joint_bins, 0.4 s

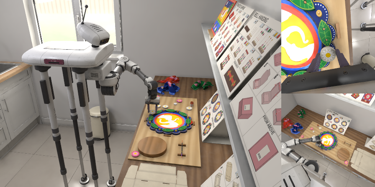R joints -93 103 99 137 -92 -74 46, 536 142 63, 0 0 -100, -100 -1 0, 48. Torso joints 647. Base. Camera 774 -1497 1005, -18 89 -43, 98 19 -2

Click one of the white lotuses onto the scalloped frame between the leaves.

129 123 136 127 135 130 128 89 128 128 128 128
